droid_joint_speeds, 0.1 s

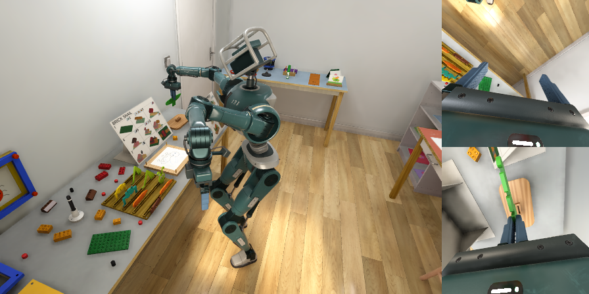R joints 118 89 -114 76 -90 94 -65, 362 -625 218, 1 1 -100, 79 -62 0, 4. L joints 112 1 85 80 68 98 97, 390 545 364, 0 0 -100, 0 100 0, 110. Torso joints 397. Base. Camera 499 1134 932, -23 -80 -55, -96 26 3

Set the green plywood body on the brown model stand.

[0.00, 0.00, 0.00, 0.00, 0.00, 0.00, 0.00, 1.00, 0.00, 0.00, 0.00, 0.00, 0.00, 0.00, 0.00, 0.00, 0.000, -0.058, -0.100, 0.00]
